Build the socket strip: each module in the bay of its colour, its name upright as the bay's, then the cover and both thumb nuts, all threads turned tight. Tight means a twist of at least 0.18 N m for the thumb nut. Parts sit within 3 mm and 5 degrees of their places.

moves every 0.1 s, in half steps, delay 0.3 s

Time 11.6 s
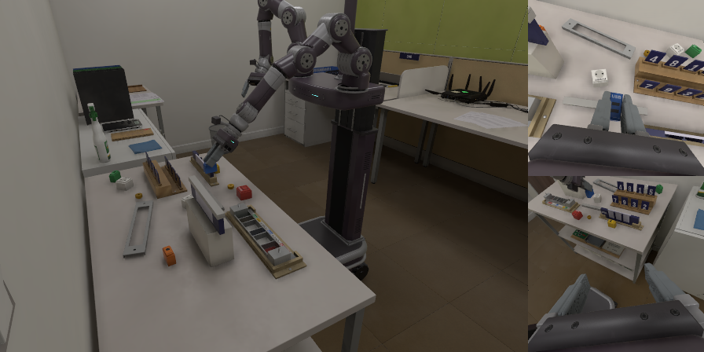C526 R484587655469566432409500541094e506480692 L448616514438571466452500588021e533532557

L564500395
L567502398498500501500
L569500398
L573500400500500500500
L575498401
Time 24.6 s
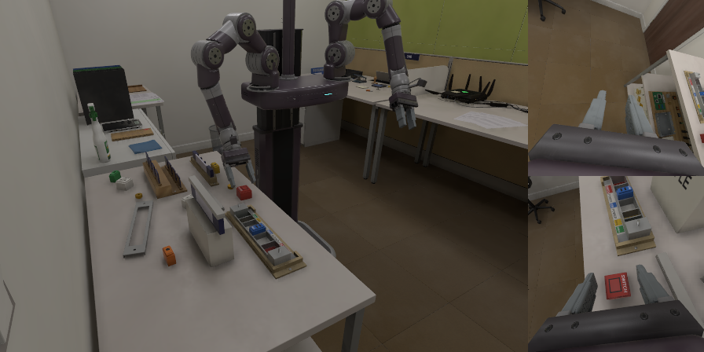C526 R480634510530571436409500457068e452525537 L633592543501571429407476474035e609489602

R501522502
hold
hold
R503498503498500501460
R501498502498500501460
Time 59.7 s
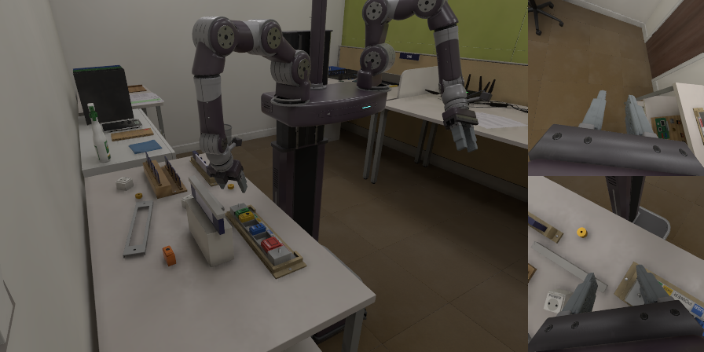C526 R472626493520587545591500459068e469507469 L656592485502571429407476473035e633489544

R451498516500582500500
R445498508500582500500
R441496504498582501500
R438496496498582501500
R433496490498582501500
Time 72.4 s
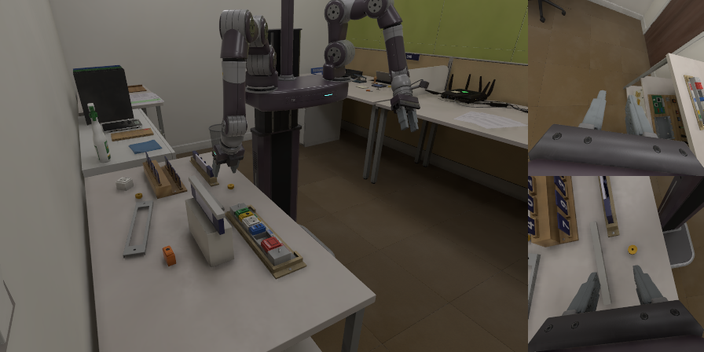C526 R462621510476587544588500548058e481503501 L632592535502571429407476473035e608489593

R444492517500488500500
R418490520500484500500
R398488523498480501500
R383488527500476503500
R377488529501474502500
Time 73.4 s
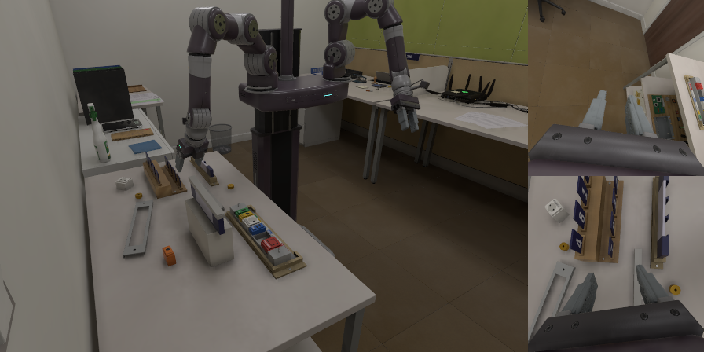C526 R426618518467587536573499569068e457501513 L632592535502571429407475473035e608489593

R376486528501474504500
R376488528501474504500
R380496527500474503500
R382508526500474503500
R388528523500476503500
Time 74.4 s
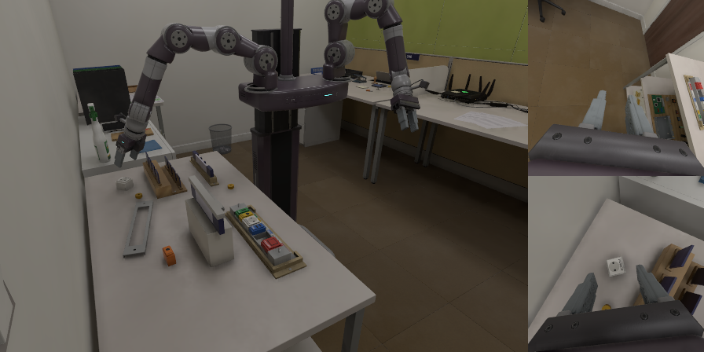C526 R364622533454587518536500593068e427514538 L631592535502571429407476473035e608489593

R502516499
hold
hold
R500498500
hold
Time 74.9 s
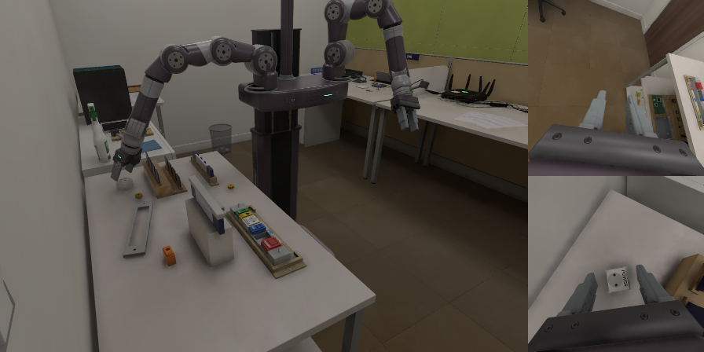C526 R359635534453587516533500595068e423528539 L632592535502571429407476473035e608489593

R501504502
R503512500
R503520500
R501524502500498500500
R500520500
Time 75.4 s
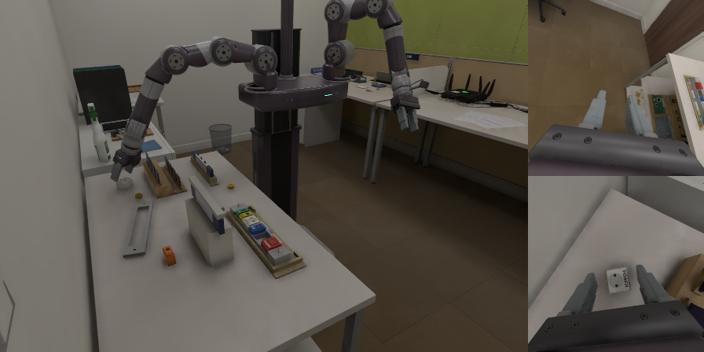C526 R358636534453587516532500595068e423528539 L632592535502571429407476473035e608489593

R501514502
R501506502500500500500
R503502500
hold
R503498500500500500460
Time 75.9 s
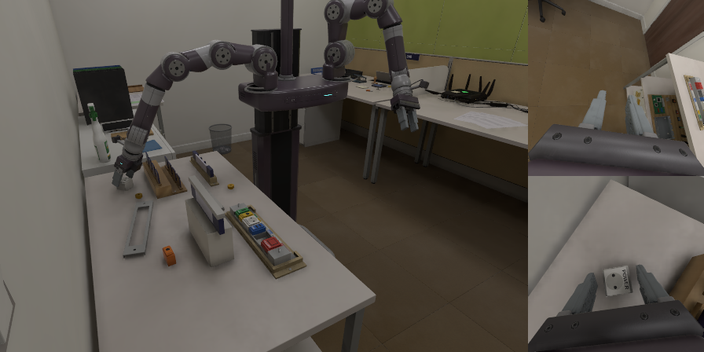C526 R358642534453587516532500595068e423534539 L631592535502571429407476473035e608489593

R501498502500500500460
R501498502500500500460
R501498502500500500490
R503498500500500500490
R503498500500500500490
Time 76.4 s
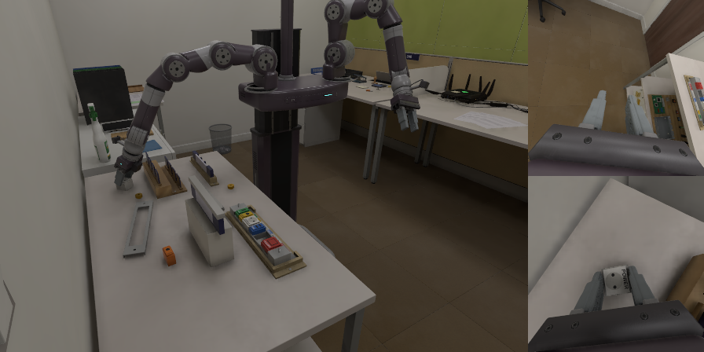C526 R358642534453587516532500595044e423534539 L632592535502571429407476473035e608489593

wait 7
R503498500
hold
hold
hold
R504484502
R504466502
R506438501
R509412498500498500500
R522392495500494497500
R538386490500488497500
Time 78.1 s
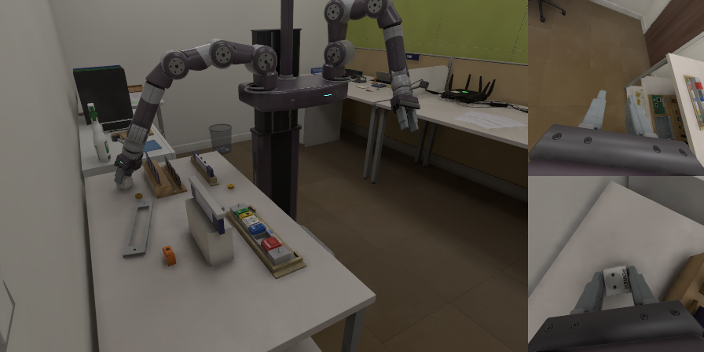C526 R359639534453587516532500595044e423531539 L631592535502571429407476473035e608489593

R566402480502480496500
R593428472502470496500
R609460463502462493500
R620484457501458492500
R624496454502454493500
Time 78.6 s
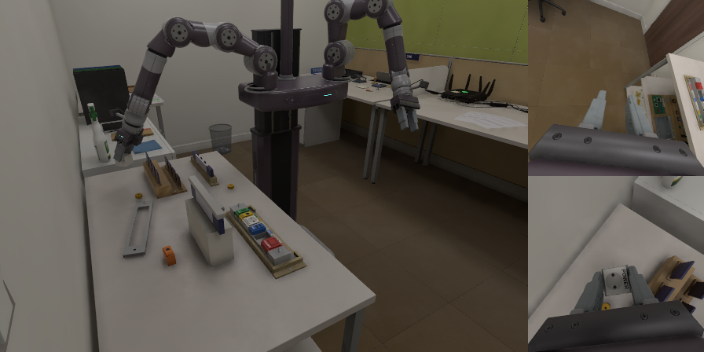C526 R366613531452587511522500597044e430504539 L631592535502571429407476473035e608489593

R625500451502452493500
R624500449501448494500
R624498447499444496500e574488502
R623496442499442496500
R621498436501440494500
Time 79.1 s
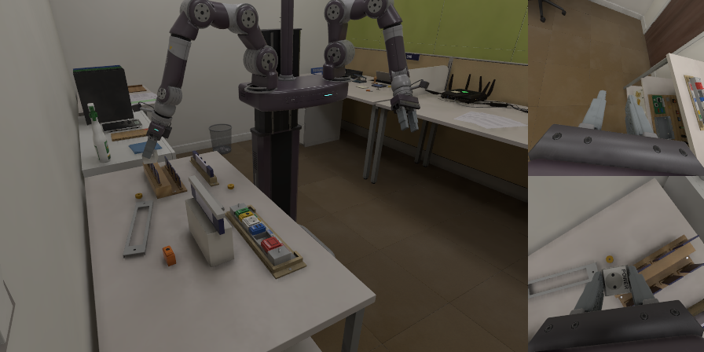C526 R397607519455589495483497599044e448493538 L632592535502571429407476473035e608489593

R620498432501438494500
R617496429499436496500
R615494426497436497500
R614494421499436498500e563530524
R613494417499436498500e544522500 Le502500499
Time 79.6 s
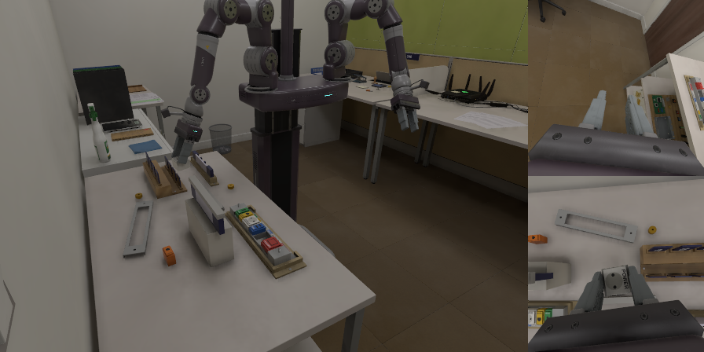C526 R428607502467591474435498576044e468491539 L632592535502571429407476473035e608489593

R611494411496436498500e530518486 Le503500497
R606494412495438497500e521514472
R602492410495440497500e516510456
R601492408493442498500e516512446
R601492408493444498500e516516443
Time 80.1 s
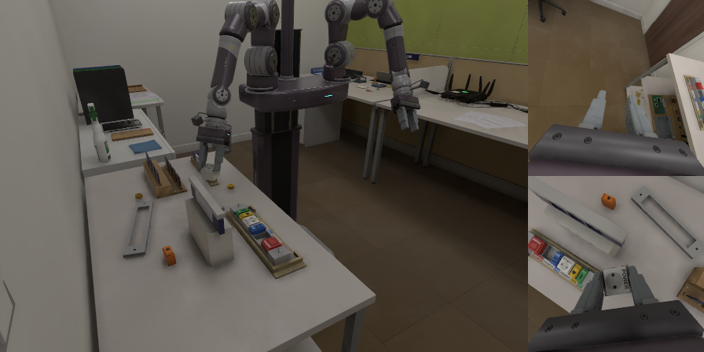C526 R457607481487591460404499528044e482497540 L632592535502571429407476473035e608489593

R598496408493448498500e518524442
R592502408493452498500e520538442 Le502500499
R583528415493458498500 L500498503
R569558429493464498500
R546578452493476498500
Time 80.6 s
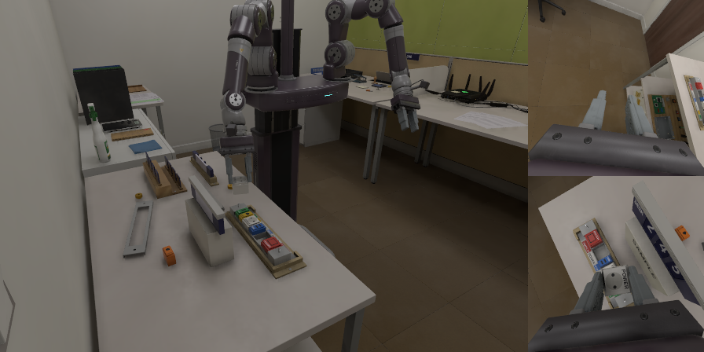C526 R483606456510589456403500478044e486500525 L632592535502571429407476473035e608489593

R524582476494488499500
R509564492
R503540500
R501518502
hold
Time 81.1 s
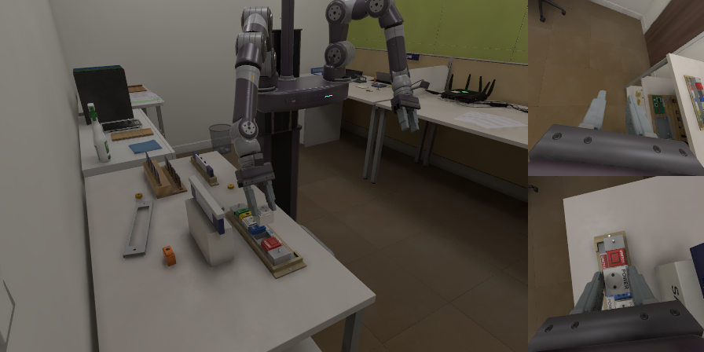C526 R498622440523587457412500452044e490520512 L632592534502571429407476473035e608488593

hold
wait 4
R498496504
hold
hold
hold
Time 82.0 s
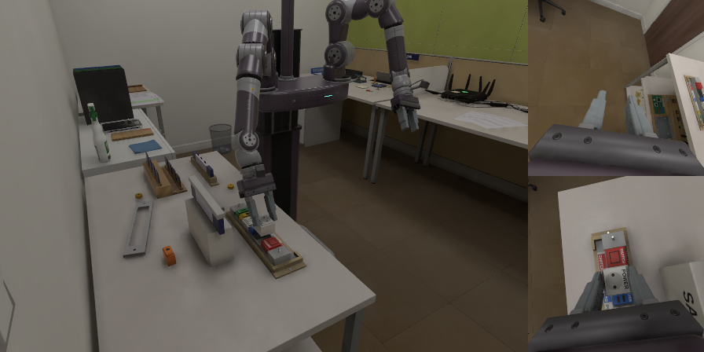C526 R498628440523587456412500452044e490526511 L632592535502571429407476473035e608488593

R497508503
R496518501
R496524501499500498500
R497526503
R498524504
R500518503
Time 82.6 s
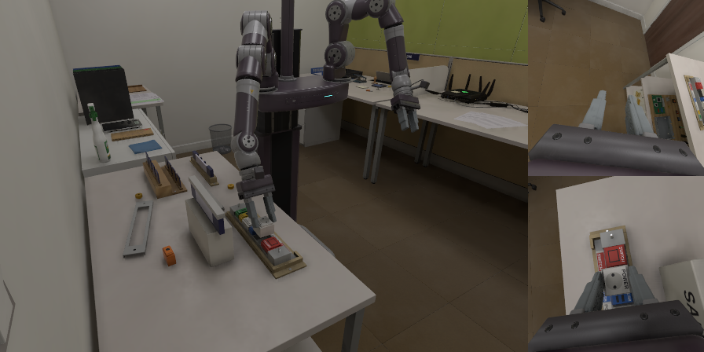C526 R498630440523587457412500452044e490528511 L632592535502571429407476473035e608488593

R500512500
R500508503
R500502503
hold
hold
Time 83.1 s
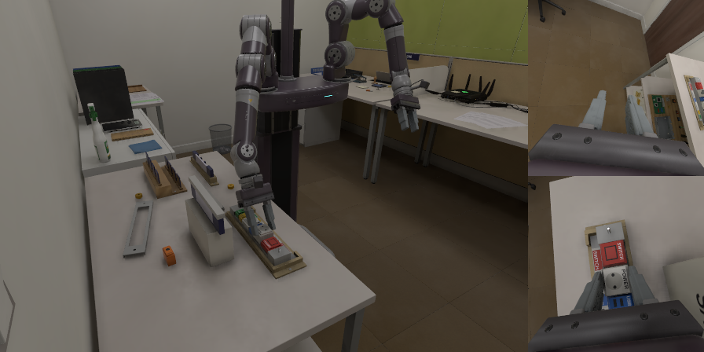C526 R497636440524587456412500452044e489534510 L632592535502571429407476473035e608488593

R500504503
R500510503
R500514503
R500512503500500500514
R500506503
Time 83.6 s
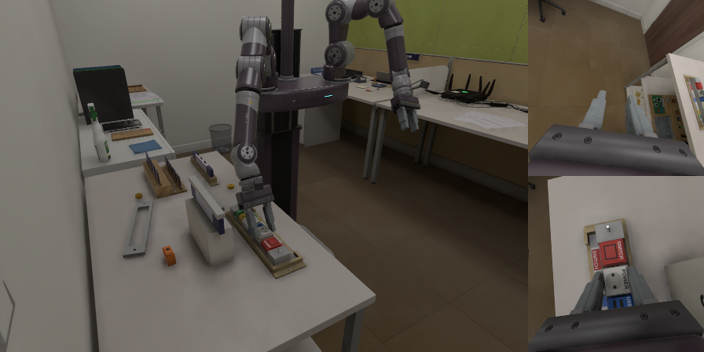C526 R497638440524587456412500452044e489535510 L632592535502571429407476473035e608488593

R500504503
hold
hold
hold
R500484503
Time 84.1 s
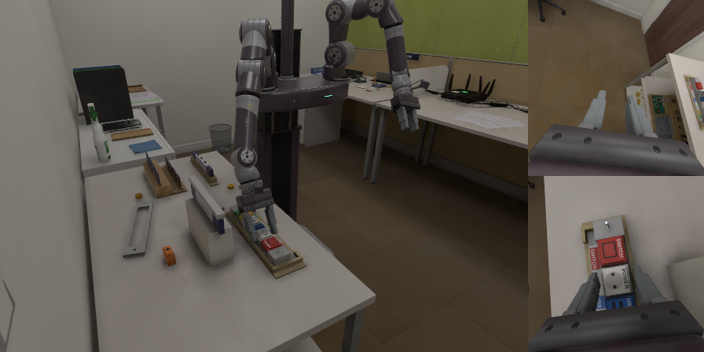C526 R497640440524587456412500452058e489537510 L632592535502571429407476473035e608488593

R500468503
R498440501
R496416501500500500526
R487394506
R475384510499502498500
R454386514497504497500
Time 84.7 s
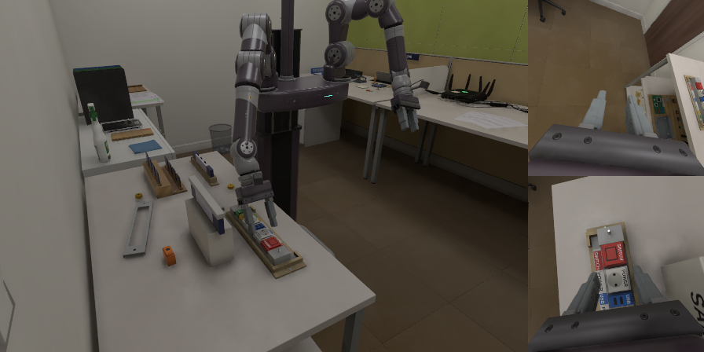C526 R497631440524586456412500452058e489531511 L632592535502571429407476473035e608488593

R434396517497506497500
R412416522497508497500
R396440524496510495500
R385466526496510495500
R378484527495512494500
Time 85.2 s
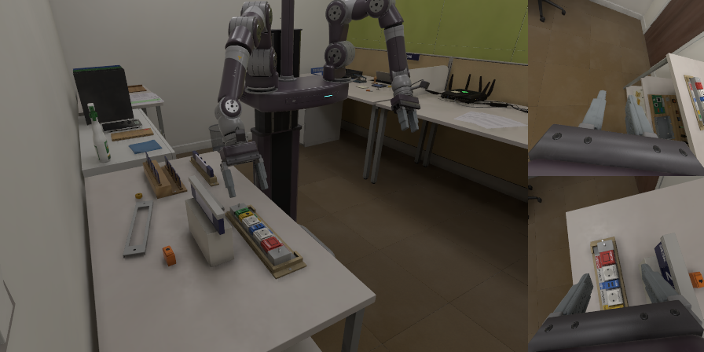C526 R485603443524585453410500455084e485508518 L632592535502571429407475473035e608488593

R375496529493512495500
R376502531495512497500
R377502529493510498500
R375502529490510498500
R375504529489510499500
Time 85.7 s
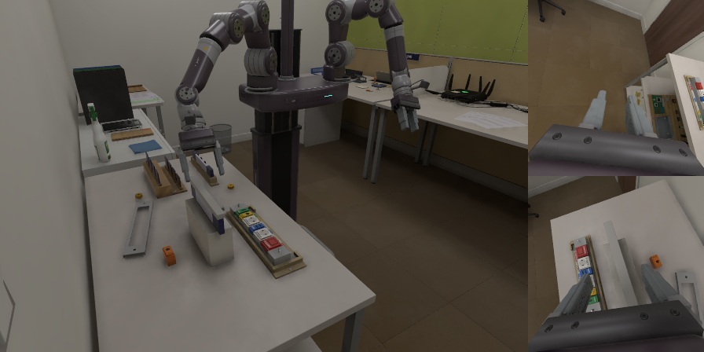C526 R455597450523581446407503464084e471504526 L632592535502571429407475473035e609488593

R377510529490510500500
R383524527491508502500
R390544527490508503500
R404568524491508502500
R420588518493508501500
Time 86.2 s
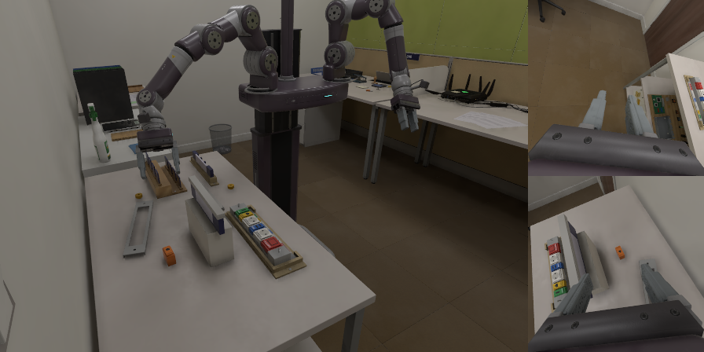C526 R422599458520576438404503472084e454512530 L632592535502571429407475473035e609488593

R442604514493506501500
R459612510
R479606506
R491592505
R497566503
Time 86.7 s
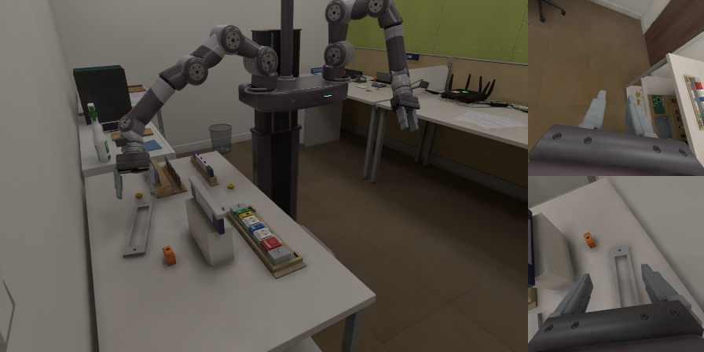C526 R401621463517571432403501477084e439536532 L631592535502571429407476473035e609488593

R500540500
R500518500498502501500e497508497
R501506502498502501500
hold
hold
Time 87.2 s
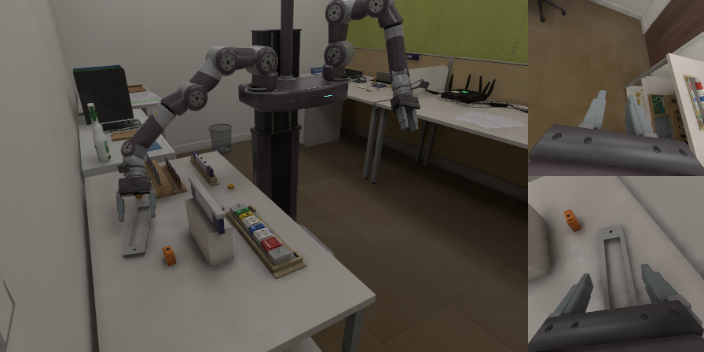C526 R398640464517571431403501477084e436558533 L632592535502571429407476473035e609489593

hold
hold
R503498500
hold
R503496500
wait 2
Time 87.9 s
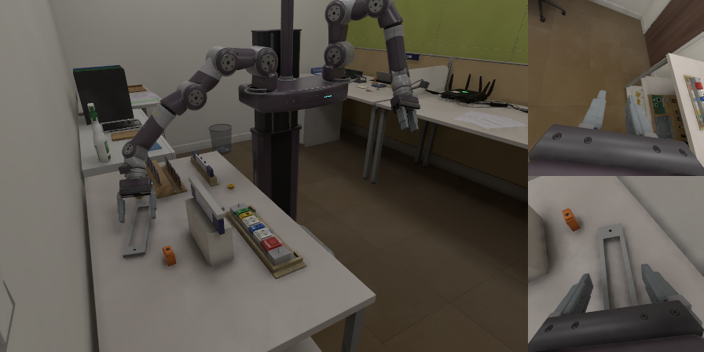C526 R399640463516571431402500478084e436557532 L632592535502571429407476473035e608489593

hold
R501510504
R501522504
R501526504
R501522502
R501514502
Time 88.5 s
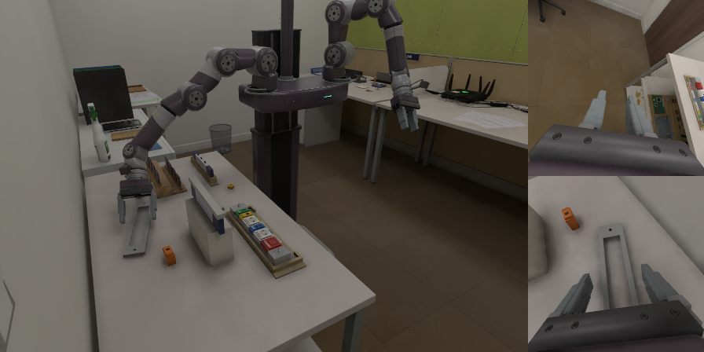C526 R399642464516571431403500478084e436558532 L632592535502571429407476473035e608489593

hold
hold
R501498502501500502460
R501498502500500500460
R501498502500500500460
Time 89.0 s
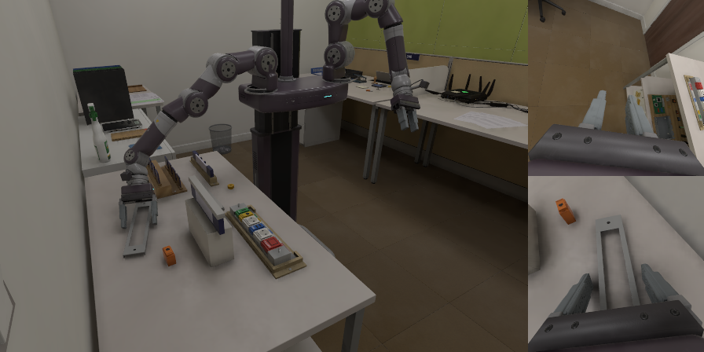C526 R399646464516571431402500478084e436564533 L632592535502571429407476473035e608489593

R501498502500500500490
R501498502500500500490
R501498502500500500490
hold
hold
hold
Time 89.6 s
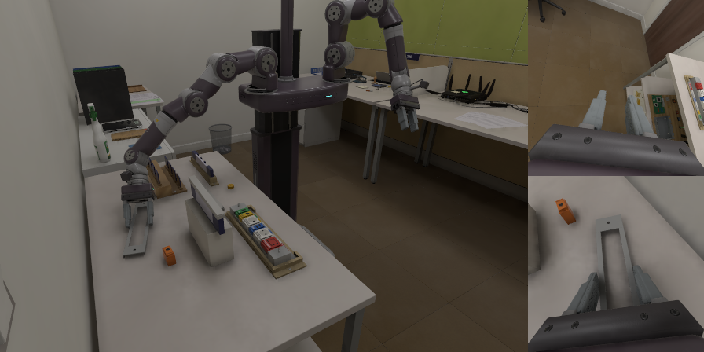C526 R399646464516571431402500478058e436563533 L632592535502571429407476473035e608489593

hold
R501486502
R503468500
R504438499
R508414501
R523392500500496500500
R539382497
R556386493500494500500
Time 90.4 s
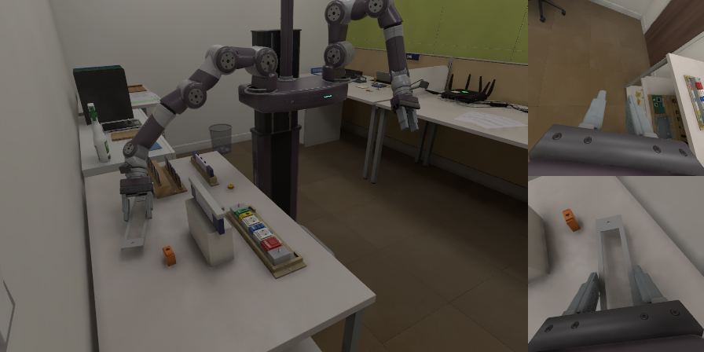C526 R399638464515571431402500478058e436556532 L631592535502571429407476473035e608489593

R574396489500492500500
R590410487500490497500
R603424484500490497500
R613440484499488498500
R620452483499488498500
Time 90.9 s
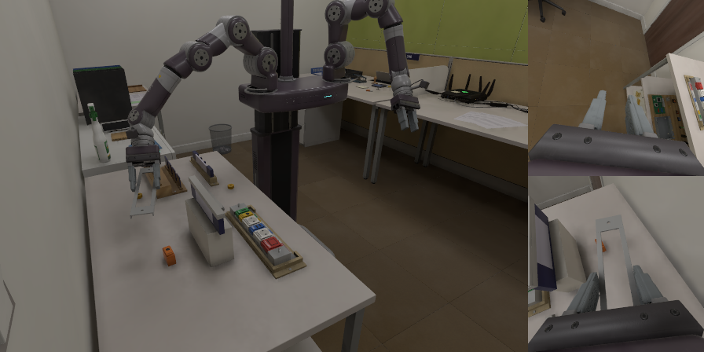C526 R413610462517571432403499475058e443525532 L632592535502571429407476473035e608489593

R624462482500488497500e559448491 Le498500501
R626472481500488497500
R626482481499488498500
R627492482499488498500
R627502482499488498500
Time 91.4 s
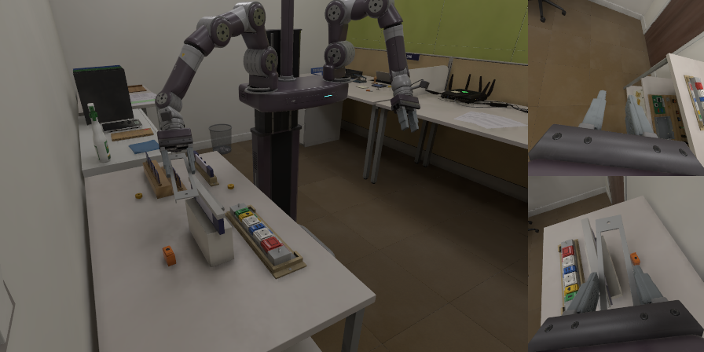C526 R443597456524571434406500466058e460507531 L632592535502571429407476473035e608489593

R626516484499488498500
R616540484499490498500
R604562486499490498500
R581586489500492500500e528564465
R561600492500494500500
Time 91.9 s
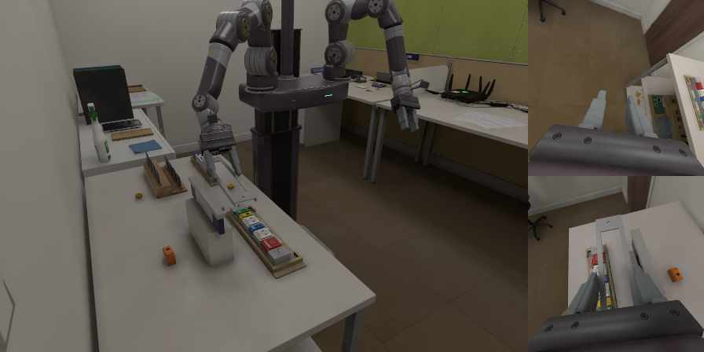C526 R476599451530571436410500457058e476504529 L632592535502571429407476473035e608489593

R536600497
R518588501
R507566502
R501540502
R500516503
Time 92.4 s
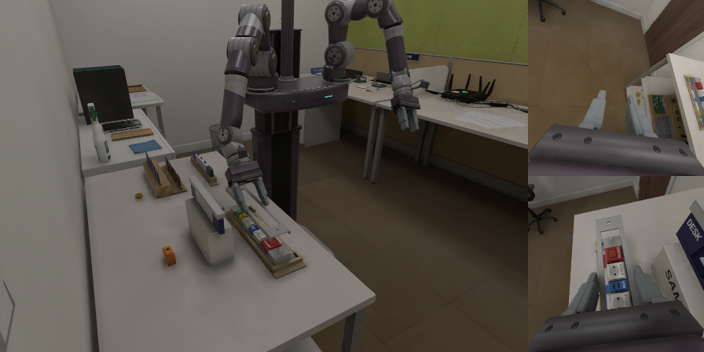C526 R492623448534571438412500452058e483522521 L632592535502571429407476473035e608489594

R500502503
hold
hold
hold
hold
hold
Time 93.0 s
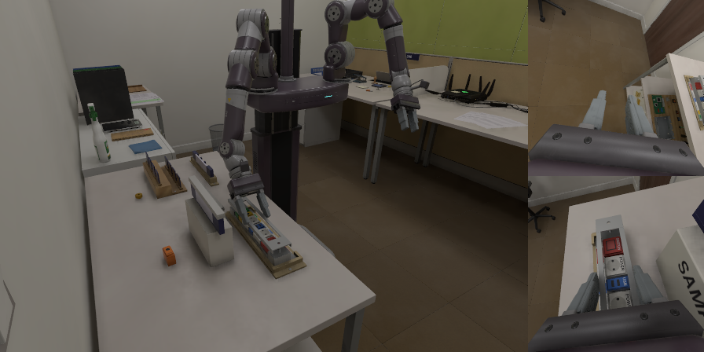C526 R493631448534571438412500452058e483531519 L632592535502571429407476473035e608489594

hold
hold
R500508503
R501518502499498498500
R501518502
R501512502
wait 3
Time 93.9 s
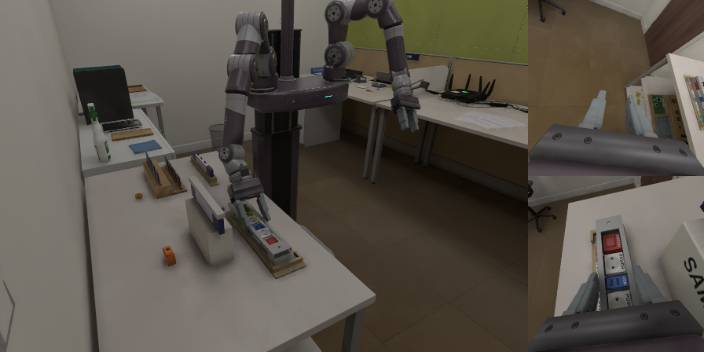C526 R493635448534571438412500452058e482534518 L632592535502571429407476473035e608489593

R498494501499500498500
R500492500
R501490502497500500500
R501490502497500500500
R500496503
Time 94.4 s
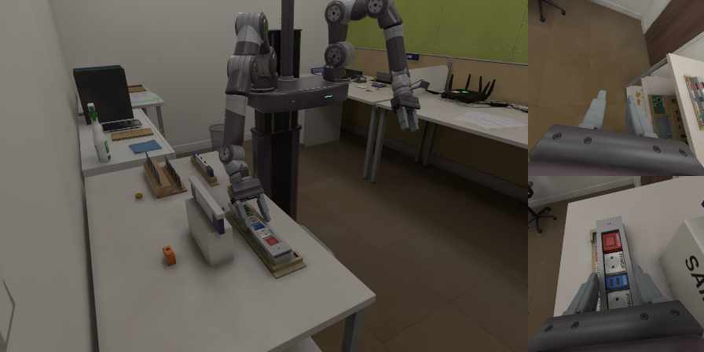C526 R493635448535570438412501452058e482535518 L632592535502571429407476473035e608489594

R500502503
R500504503
R500504503
hold
hold
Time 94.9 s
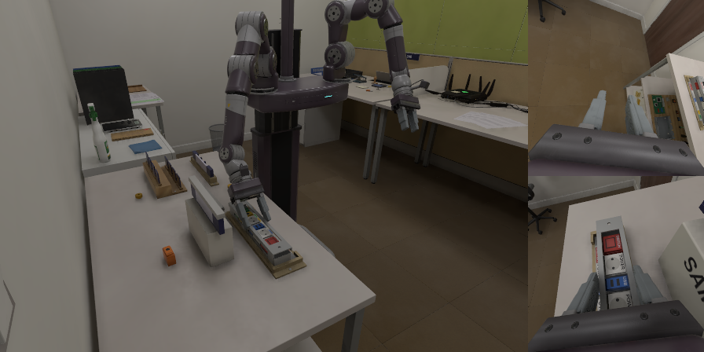C526 R493634447535569437412500452058e482535519 L632592535502571429407476473035e608489593

hold
R500502503
R503506503
R501508502
R500508503
R500506503
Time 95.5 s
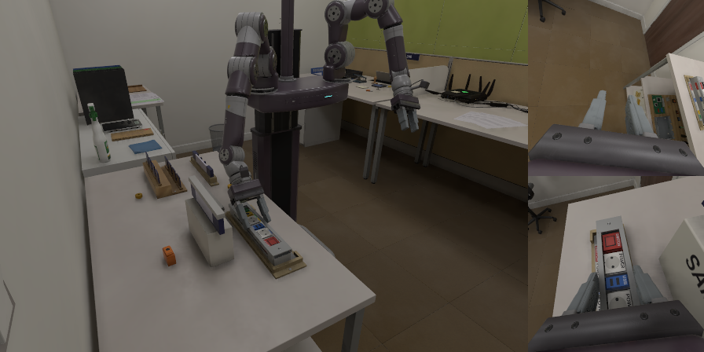C526 R493636448535569437412501452058e482536518 L632592535502571429407476473035e608489594

R500504503
hold
hold
hold
R500500503500500500514
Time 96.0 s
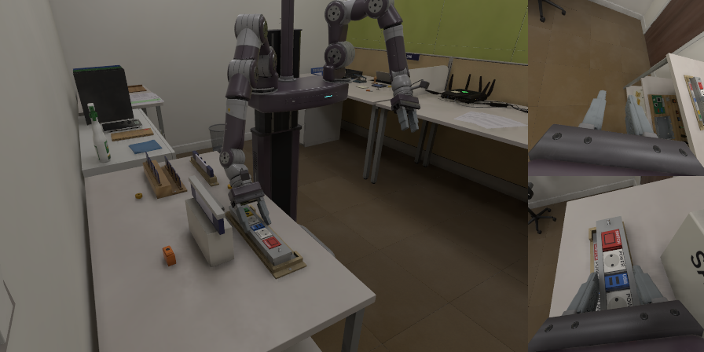C526 R493638448535569437412500452058e482538518 L632592535502571429407476473035e608489594

hold
hold
hold
hold
hold
R500484503
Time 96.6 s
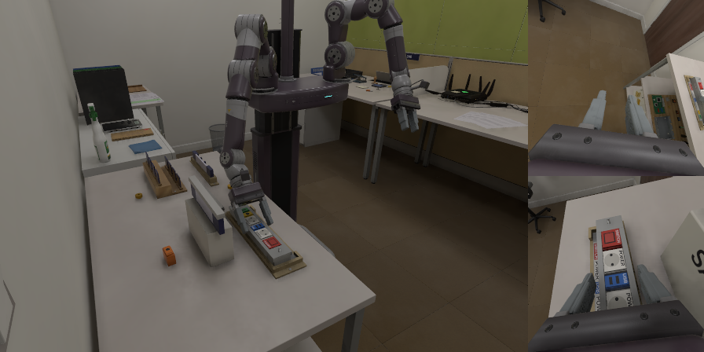C526 R493638448535569437412500452072e482538518 L632592535502571429407476473035e608489593

R498468504500502497500
R488446514504518492500
R473432527506536485478
R456446541510560477500
R443470554513578469500
R435486560514586463500
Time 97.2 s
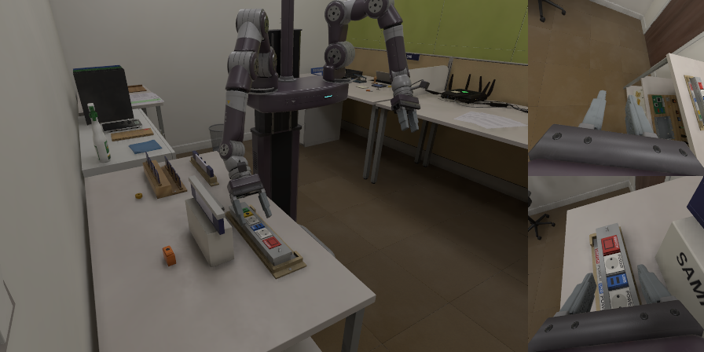C526 R491630449531569435408504460071e483532520 L632592534502571429407476473035e608489593

R432490560511588460500
R434492558512590457500
R434492558509590457500
R436492557508590455500
R436490557505592455500
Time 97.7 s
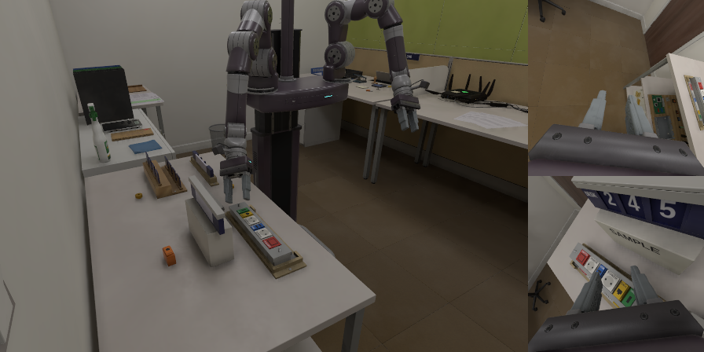C526 R476623464503571430412535532050e483518528 L632592535502571429407476473035e608489593

R433490557505592455500
R430492559504592453500
R419490562505592455500
R409488566506592457500
R400486567506592459500
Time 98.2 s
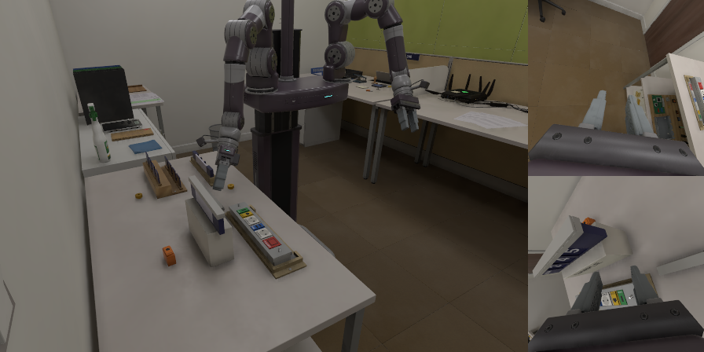C526 R459621479479579442484555582050e481510532 L632592535502571429407475473035e608489593

R392486567507592461500
R385484562506592462500
R381482557506592462500
R376484553505592465500
R372484552508590468500
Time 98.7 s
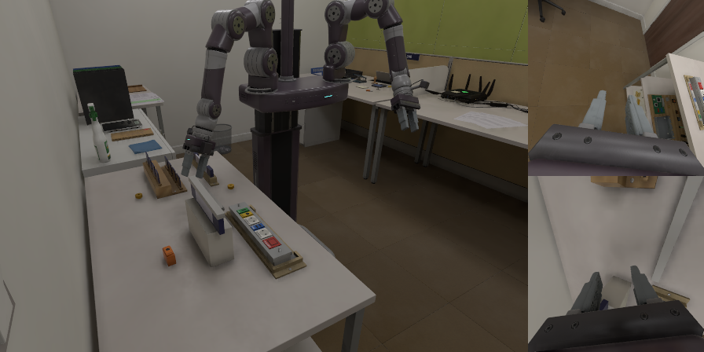C526 R434618496473591468569542560050e471503537 L632592535502571429407475473035e608489593

R371484544509588470500
R375484533507584471500
R382496528508580475500
R391518524510572477500
R421562517507552484500
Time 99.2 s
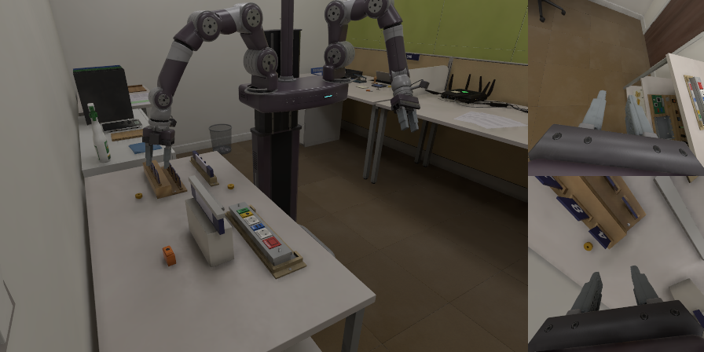C526 R402613508486599491598512488050e451503538 L632592535502571429407475473035e608489593

R453600509504530492500e439596485 Le498500501
R478610505502514499500
R493600503501506502500
R498572501
R500544500
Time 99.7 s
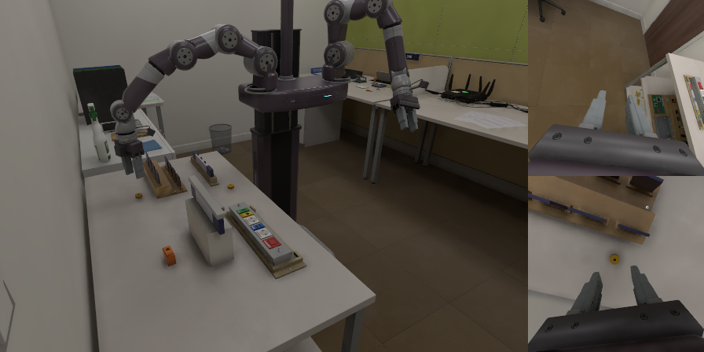C526 R381628513501600500583499444050e431524537 L631592535502571429407476473035e608489594

R500522500
hold
hold
hold
hold
